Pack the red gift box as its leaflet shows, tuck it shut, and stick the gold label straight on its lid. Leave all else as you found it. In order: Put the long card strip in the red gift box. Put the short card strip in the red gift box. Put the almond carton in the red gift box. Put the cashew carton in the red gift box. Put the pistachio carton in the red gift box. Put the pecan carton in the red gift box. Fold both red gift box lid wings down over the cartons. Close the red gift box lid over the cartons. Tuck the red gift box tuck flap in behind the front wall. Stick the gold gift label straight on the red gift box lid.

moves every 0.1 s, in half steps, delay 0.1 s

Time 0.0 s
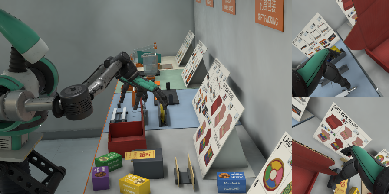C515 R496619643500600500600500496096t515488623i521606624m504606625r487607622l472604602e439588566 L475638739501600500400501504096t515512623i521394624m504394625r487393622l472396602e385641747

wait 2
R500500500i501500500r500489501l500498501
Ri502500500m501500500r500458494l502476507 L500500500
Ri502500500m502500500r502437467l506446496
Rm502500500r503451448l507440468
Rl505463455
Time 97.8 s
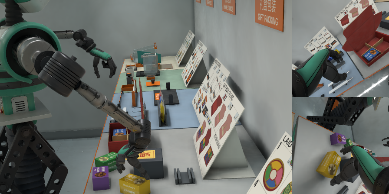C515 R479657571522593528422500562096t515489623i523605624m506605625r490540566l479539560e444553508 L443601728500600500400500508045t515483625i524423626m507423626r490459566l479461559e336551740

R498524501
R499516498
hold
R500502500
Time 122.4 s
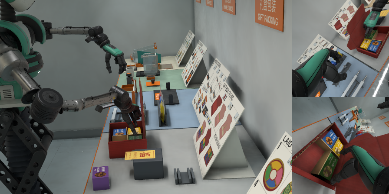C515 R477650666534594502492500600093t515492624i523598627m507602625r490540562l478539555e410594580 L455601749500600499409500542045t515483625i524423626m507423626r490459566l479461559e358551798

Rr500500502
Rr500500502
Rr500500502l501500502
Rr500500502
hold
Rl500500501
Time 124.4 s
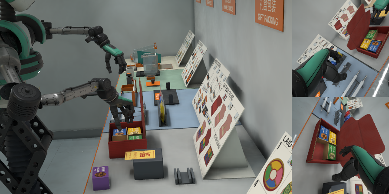C515 R468637642521597491543500590079t515501625i524595626m506594625r490540566l479539560e398584561 L455601749500600499409500542045t515483625i524423626m507423626r490459566l479461559e358551798

R461520400507556511500
R463522402508556510500
R464522400509554508500
R464524400509554508500
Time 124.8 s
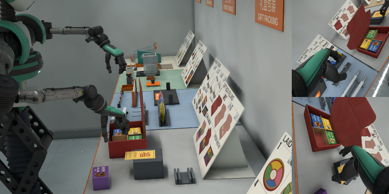C515 R460641621510599490574500567079t515500625i524594626m506594625r490540566l479539560e385573549 L455601749500600499409500542045t515483625i524423626m507423626r490459566l479461559e358551798

R462526399509554508500
R463528402510554506500
R465530405511554504500
R469532414511550504500
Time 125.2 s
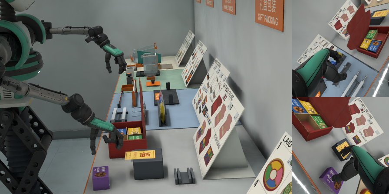C515 R452647601502600495593500536080t515500625i524594626m506594625r490540566l479539560e378556543 L455601749500600499409500542045t515483625i524423626m507423626r490459566l479461559e358551798

R477526437508540502500
R486520461506526501500
R493510484
R499504495500504500500
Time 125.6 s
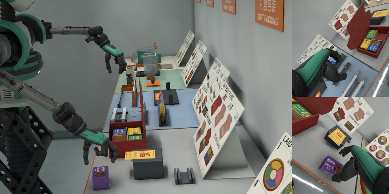C515 R448652590500600500599500512080t515500625i524594626m506594625r490540566l479539560e378547543 L455601749500600499409500542045t515483625i524423626m507423626r490459566l479461559e358551798

hold
hold
hold
R500508500
R500518500
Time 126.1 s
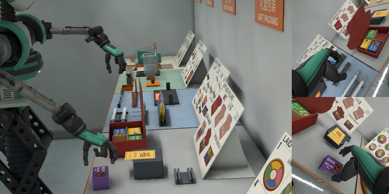C515 R448652590500600500599500511080t515500625i524594626m506594625r490540566l479539560e378547543 L455601749500600499409500542045t515483625i524423626m507423626r490459566l479461559e358551798

R501530498
R501538498
R501540498502502501500
R500536500
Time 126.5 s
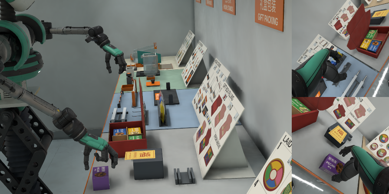C515 R448657590500600500599500511080t515500625i524594626m506594625r490540566l479539560e377553543 L455601749500600499409500542045t515483625i524423626m507423626r490459566l479461559e358551798

R500524500
R500516500
hold
hold
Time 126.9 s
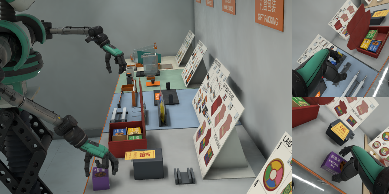C515 R448663590500600500599500511080t515500625i524594626m506594625r490540566l479539560e376559543 L455601749500600499409500542045t515483625i524423626m507423626r490459566l479461559e358551798

hold
Rt500503500i500496500m500495500
hold
Rt500503500m500495500
Rt500503500i500497500m500495500
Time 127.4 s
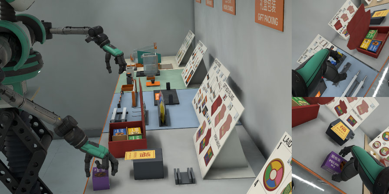C515 R448663590500600500599500511074t515502625i524591626m506590625r490540566l479539560e376559543 L455601749500600499409500542045t515483625i524423626m507423626r490459566l479461559e358551798

Rt500503500i500496500m500495500
Rt500503500m500495500
Rt500503500i500496500m500495500
Rt500503500i500496500m500495500
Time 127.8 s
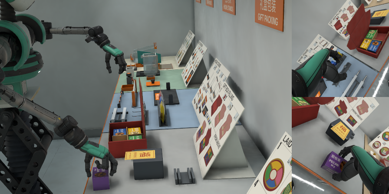C515 R448663590500600500599500511066t515505625i524587626m506585625r490540566l479539560e376559543 L455601749500600499409500542045t515483625i524423626m507423626r490459566l479461559e358551798

Rt500503500i500496500m500495500
Rt500503500i500496500m500495500
Rt500503500i500495500m500495500
Rt500499500m500500499
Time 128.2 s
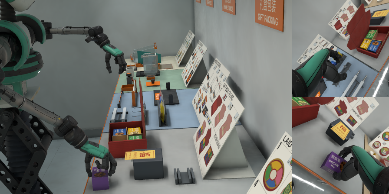C515 R448663590500600500599500511058t515508625i524582626m506579626r490540566l479539560e376559543 L455601749500600499409500542045t515483625i524423626m507423626r490459566l479461559e358551798

Ri500495500m500501500
Ri500495500
Rt500501500i500499500m500499500
Rt500507499i500499499m500497499r500500498l500500499
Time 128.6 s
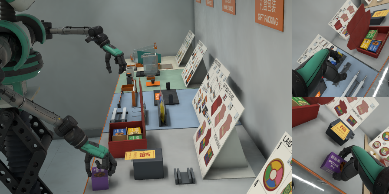C515 R448663590500600500599500511057t515507625i524577626m506580626r490540566l479539560e376559543 L455601749500600499409500542045t515483625i524423626m507423626r490459566l479461559e358551798

Rt501512499i499497499m500495499r500500497l500500497
Rt501512499i499495499m500495499
Rt501512500i499492500m500493499r500500497l501500497
Rm500492499r500500497
R500496500i500492499l501501498
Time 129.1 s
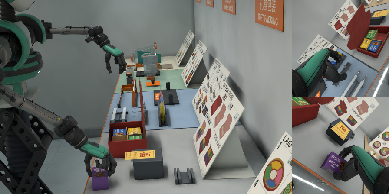C515 R448663590500600500599500511053t515509624i523578625m506578625r490540563l479539557e376559543 L455601749500600499409500542045t515483625i524423626m507423626r490459566l479461559e358551798

R500490500t500513499m500494499r500500497l500500498
R500478500
R500464504i499494499r499500497l500500498
R498452515
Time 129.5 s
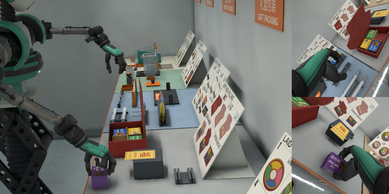C515 R448661589500600500599500510053t515509625i524576625m506577625r491540560l479540554e377557543 L455601749500600500409500542045t515483625i524423626m507423626r490459566l479461559e358551798

R497446533
R495442555t501513499r500501498l500501498
R496438574499502502500
R498436587
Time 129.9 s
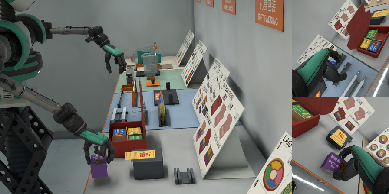C515 R448651596500600500599500510053t515509624i524577625m506577625r490540558l479540552e377551543 L455601749500600500409500542045t515483625i524423626m507423626r490459566l479461559e358551798

R500438595r500502499l500501499
R507442599
R512446602
R516452602500502500500e535622546
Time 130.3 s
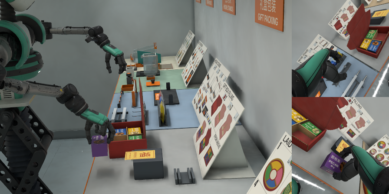C515 R448639614500600500600500509053t515509624i524577625m506577625r490542556l478542551e379562544 L455601749500600500409500542045t515483625i524423626m507423626r490459566l479461559e358551798

R524458605e552622565
R530470606e564614584
R537482607e569600596
R539498607e567582602
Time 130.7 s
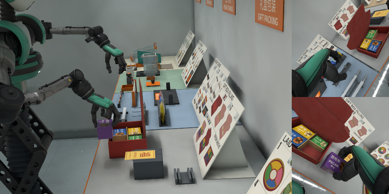C515 R453630635499600500600501508053t515509624i524577625m506577625r490543556l478542551e388586557 L455601749500600500409500542045t515483625i524423626m507423626r490459566l479461559e358551798

R540512605e560564603
R537532598e548548596
R532548588e533536582
R523552567
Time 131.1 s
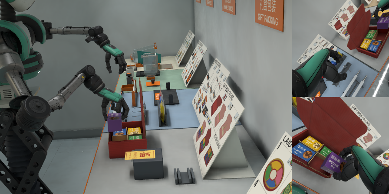C515 R460633656499600499600501509053t515509624i524577625m506577625r490543556l478542551e400600578 L455601749500600500409500542045t515483625i524423626m507423626r490459566l479461559e358551798

R512544542
R505528519
hold
hold
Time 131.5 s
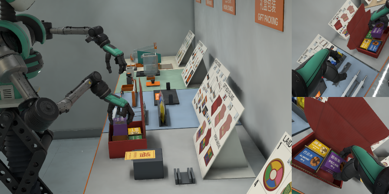C515 R463641667499600499600501509053t515509624i524577625m506577625r490543556l478542551e403604587 L455601749500600499409500542045t515483625i524423626m507423626r490459566l479461559e358551798

R501500498
hold
hold
hold
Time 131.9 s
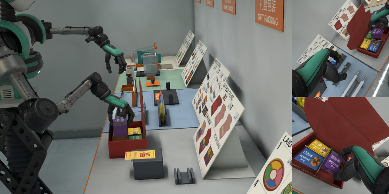C515 R464642667500600500600500509053t515509624i524577625m506577625r490543556l478542551e403604587 L455601749500600499409500542045t515483625i524423626m507423626r490459566l479461559e358551798

R494502494
R490508489
R488522486498502499500
R489532487
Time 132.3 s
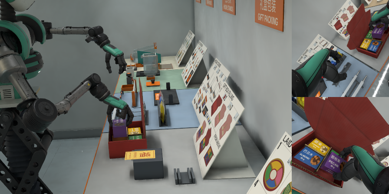C515 R463643665500600500600500508053t515509624i524577625m506577625r490543556l478542551e402604586 L455601749500600499409500542045t515483625i524423626m507423626r490459566l479461559e358551798

R495538492
R502534497
R506532501
R506530501
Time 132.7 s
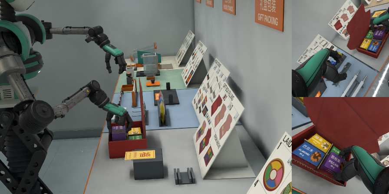C515 R462650664500600499600500508053t515509624i524577625m506577625r490543556l478542551e399605585 L455601749500600499409500542045t515483625i524423626m507423626r490459566l479461559e358551798

R503528502
R500528500
R500522500
R500514500
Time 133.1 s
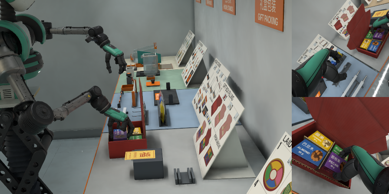C515 R463657664500600499600500508053t515509624i524577625m506577625r490543556l478542551e398606586 L455601749500600499409500542045t515483625i524423626m507423626r490459566l479461559e358551798

hold
hold
hold
hold
